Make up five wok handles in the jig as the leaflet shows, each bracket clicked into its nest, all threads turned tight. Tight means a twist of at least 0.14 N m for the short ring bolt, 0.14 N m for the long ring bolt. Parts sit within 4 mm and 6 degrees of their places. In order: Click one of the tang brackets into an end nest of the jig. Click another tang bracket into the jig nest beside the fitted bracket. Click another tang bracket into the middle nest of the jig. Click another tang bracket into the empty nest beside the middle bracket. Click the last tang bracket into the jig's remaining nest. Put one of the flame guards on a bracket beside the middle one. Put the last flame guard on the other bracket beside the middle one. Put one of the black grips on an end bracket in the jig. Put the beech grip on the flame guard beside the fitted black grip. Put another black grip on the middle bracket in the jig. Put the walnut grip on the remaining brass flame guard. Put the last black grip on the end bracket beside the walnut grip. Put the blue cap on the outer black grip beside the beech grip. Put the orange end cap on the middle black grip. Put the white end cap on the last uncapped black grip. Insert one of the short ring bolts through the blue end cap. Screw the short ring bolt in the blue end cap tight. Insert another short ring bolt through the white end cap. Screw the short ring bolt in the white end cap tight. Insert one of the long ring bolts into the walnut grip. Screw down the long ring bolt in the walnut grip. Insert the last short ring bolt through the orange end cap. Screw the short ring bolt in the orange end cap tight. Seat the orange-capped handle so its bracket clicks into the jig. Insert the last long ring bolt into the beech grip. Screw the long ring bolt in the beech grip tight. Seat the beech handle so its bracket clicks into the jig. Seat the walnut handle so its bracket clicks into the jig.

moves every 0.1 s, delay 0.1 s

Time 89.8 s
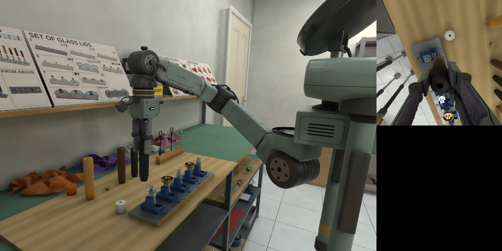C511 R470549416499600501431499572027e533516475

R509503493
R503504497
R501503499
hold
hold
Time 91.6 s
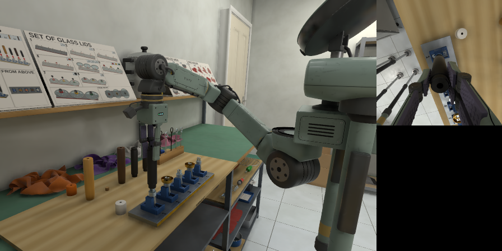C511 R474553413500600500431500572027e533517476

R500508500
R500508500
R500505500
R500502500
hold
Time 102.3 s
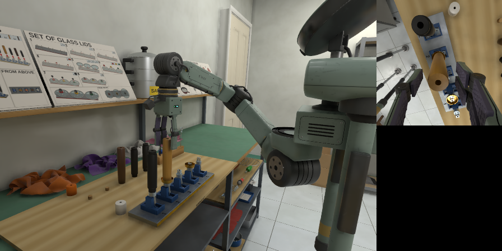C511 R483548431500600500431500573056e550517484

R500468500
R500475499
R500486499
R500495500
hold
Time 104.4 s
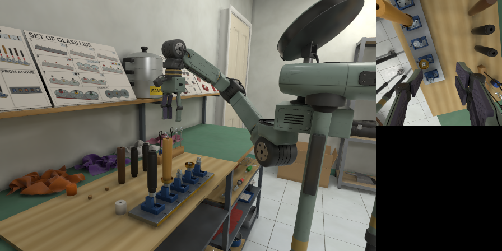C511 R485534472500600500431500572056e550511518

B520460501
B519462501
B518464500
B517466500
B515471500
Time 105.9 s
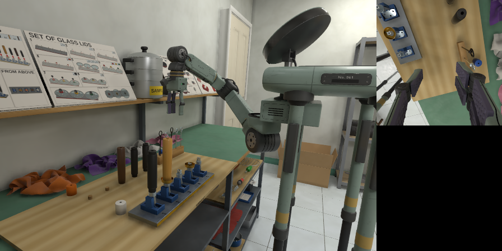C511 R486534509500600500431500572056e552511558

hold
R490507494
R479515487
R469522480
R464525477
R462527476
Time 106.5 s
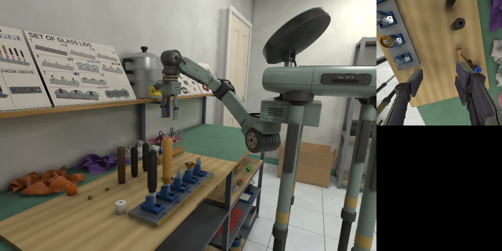C511 R478540504500600500431500572056e544512555

R461528475
R460529474
R461528475
R463526477
R466524479
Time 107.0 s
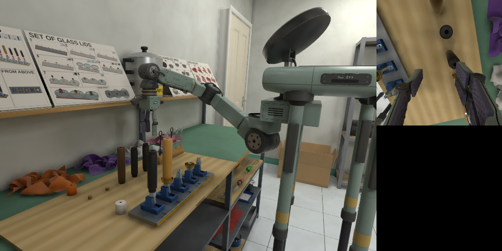C511 R457555491501600500431500572056e525517545

R474518484
R482512489
R490507494
R495503497
R498501499
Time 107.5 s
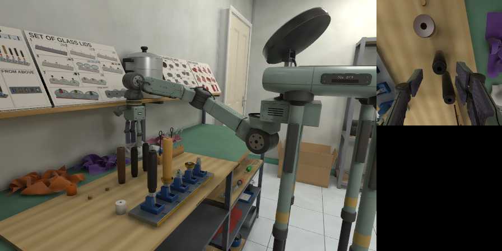C511 R444564483500600500431500572056e514521537

R499501499
hold
hold
hold
R500512500
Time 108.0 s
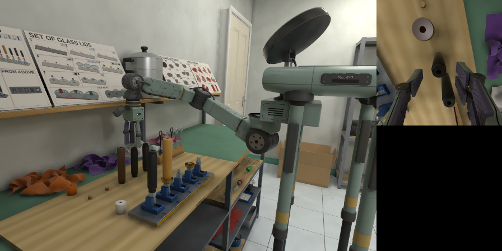C511 R444564482500600500431500572056e514522536

R500524500
R500527500
R500522500
R501512500
hold
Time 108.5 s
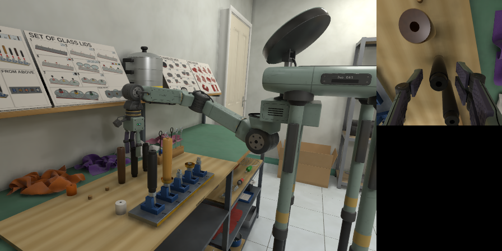C511 R444575482500600500431500572056e514526539

hold
hold
R500500500500500499460
R500500500500500499460
R500500500500500500460
R500500500500500500460
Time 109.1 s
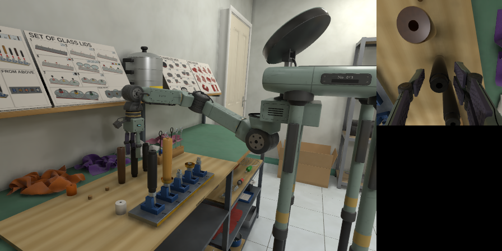C511 R444575482501600500431500572046e513526539

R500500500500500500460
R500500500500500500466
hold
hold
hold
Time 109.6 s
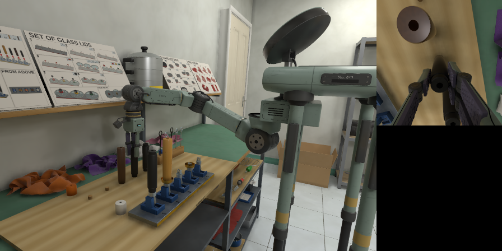C511 R444575482500600500431500572027e513526539

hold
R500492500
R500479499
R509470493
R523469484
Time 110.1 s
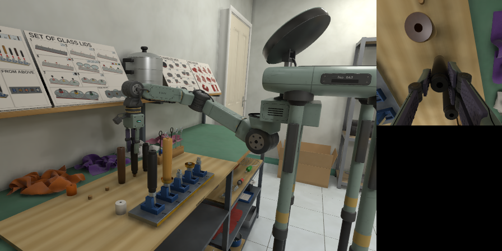C511 R444570482501600500431501572028e514525538

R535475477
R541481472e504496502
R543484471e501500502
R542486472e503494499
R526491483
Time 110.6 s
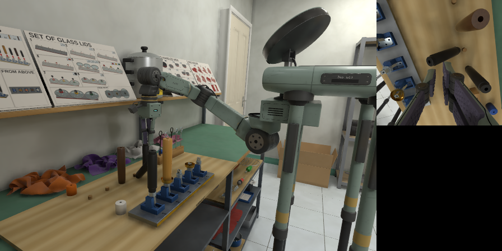C511 R464557468500600500431500572007e517519538

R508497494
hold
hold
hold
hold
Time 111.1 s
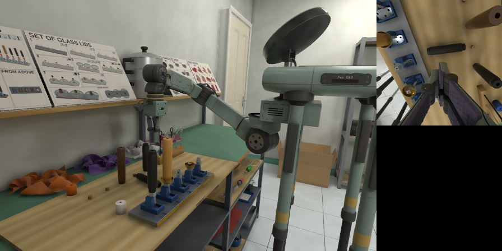C511 R469556465500600500431500572000e518517537

hold
R500500500
R501500500500499500540
R509502503501492499540
R520505507503483498540
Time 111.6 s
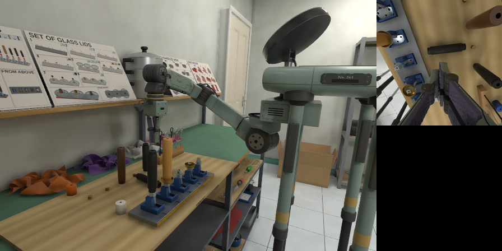C511 R469556465501600500429500571001e518517537

R530508510504474498540
R536511511505467497540
R534515509507462497535
R526518505507462498500
R516521501508461498500
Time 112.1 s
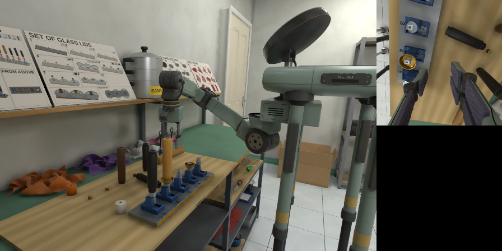C511 R486562470501599511402499521043e520522543

R504523496508462499500e492504494
R492527489507462501500e490501489
R482529485507462502500e484509486
R473529481506464502500e480516484
R469528480504468503500
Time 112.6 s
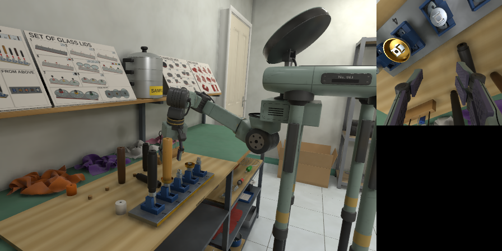C511 R483576465488597522413500451056e514527540

R473523483503475504500
R482515488502483503500
R490508493501490502500
R494505496500495501500
R497502498499498501500
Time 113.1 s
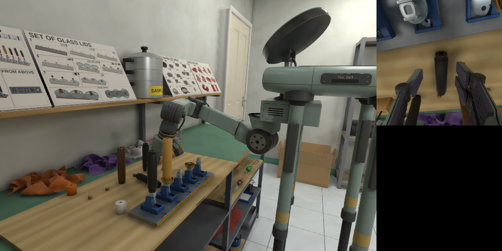C511 R472586458477595520436501423056e507533534

R498501499499499501500
hold
hold
R498512503
R496523505
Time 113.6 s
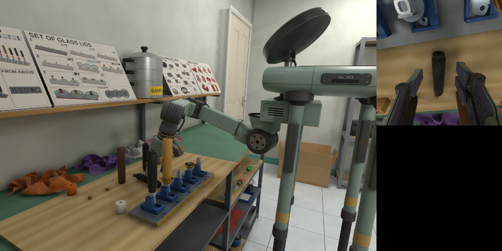C511 R471587458476595519437500422056e507533534

R494526506
R495522504
R498512502
R499503501500500500500
hold
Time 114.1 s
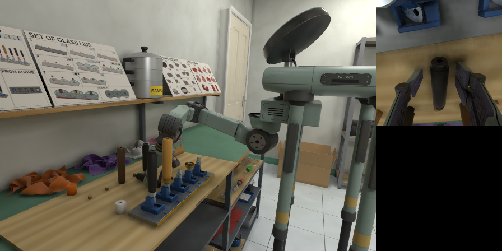C511 R469597460476595519437500422056e507538536

R500500500
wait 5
R500501500500500500460
R500501500500500500460
R500500500500500500460
R500500500500500500460
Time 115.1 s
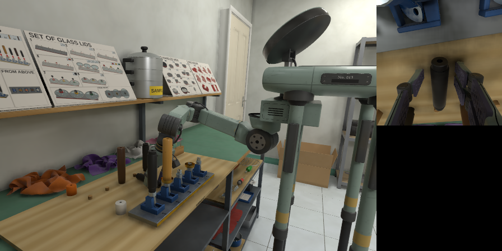C511 R469597460476595519437500422049e507539536

R500500500500500500460
R500500500500500500463
hold
hold
hold
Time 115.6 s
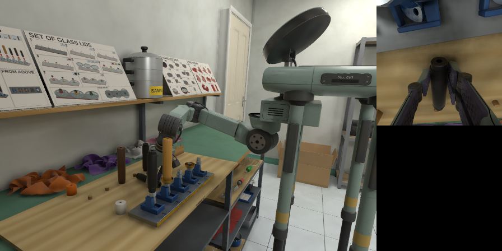C511 R469597460476595519437500422029e507539536

hold
R500491501500500499500
R500476502498500497500
R501465506493501492500
R502461512487501484500e514496518
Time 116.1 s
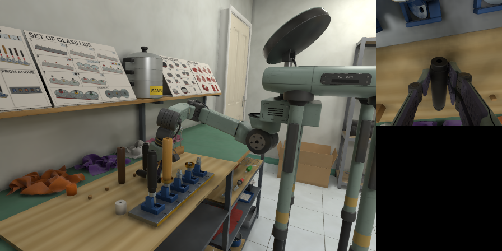C511 R469591461479596517437500422028e507537536

R502462515483501478500e515497519
R502462516482501477500e512501516
R503463515481501477500e510499512
R504464515481501476500e507497507
R505464513481500476500e505496504
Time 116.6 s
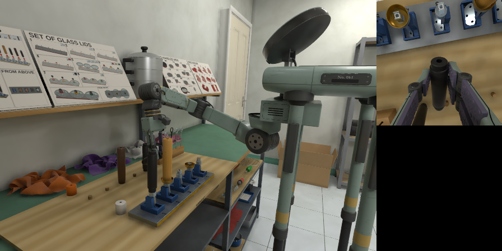C511 R471570469519597484436500424028e514536545

R508467510482500477500e501502502
R512470505482500477500e500504502
R516474499481499477500e499507502
R524481490481498476500e498517504
R533490478482497476500e496529505
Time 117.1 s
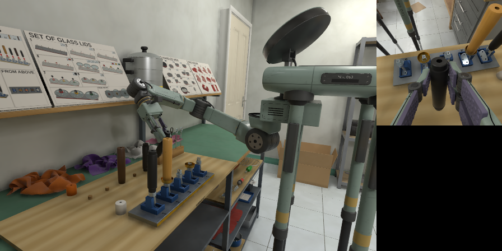C511 R478553471556569453436500423028e516536547

R535495466483499478500e497533506
R530497459485504482500
R519499462489509487500
R507501471494511492500e501524505
R499503483498508496500e502514503
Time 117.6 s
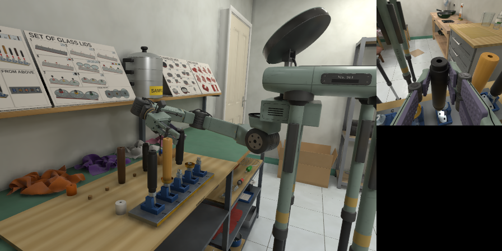C511 R492550453569533435432500427028e515551550

R499505492499504499500e501507502
R500504498
R500503499500501500500
hold
hold
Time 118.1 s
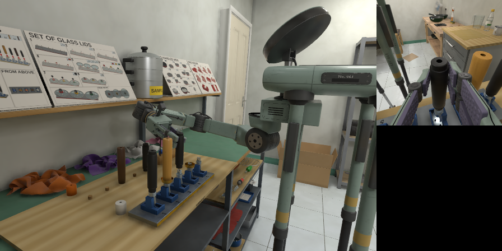C511 R491552450565531431427500431028e516556551

hold
R500501501
R500503501
R500504501
R501504500
R500504500
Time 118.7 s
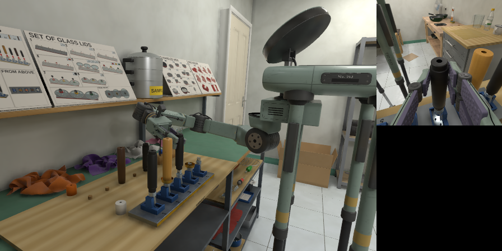C511 R491554450565531431427500431028e516557551

R500504500
hold
hold
R499499501
R499496501
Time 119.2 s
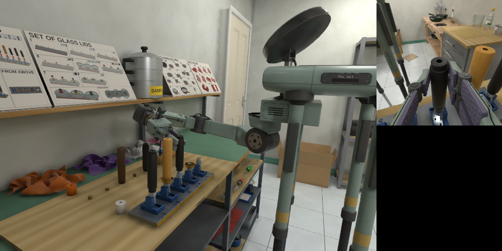C511 R491555450565531431427500431028e516558552

hold
R500500500
R500502500
R500503500
hold
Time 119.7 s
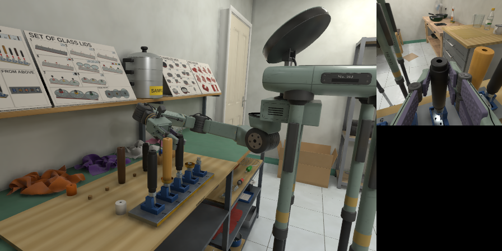C511 R491554450565531431427500431028e516557552

hold
R500500499
R500499499
R500499499
hold
R500501500
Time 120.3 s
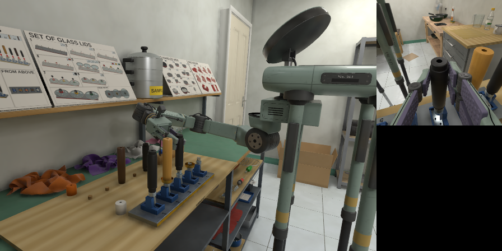C511 R491554450565531431427500431028e516557551

R500503500
hold
hold
R499500500
R499498501
hold
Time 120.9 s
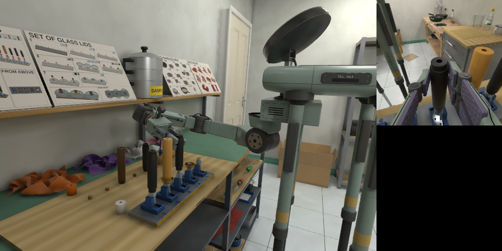C511 R491554450565531431427500431028e516558551

R500500501
R500502500
R500503500
hold
hold
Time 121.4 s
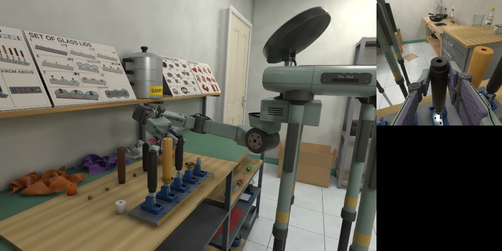C511 R491554451565531431427500431028e516558551

R501500499
R502499498
R503499498
hold
R500501500
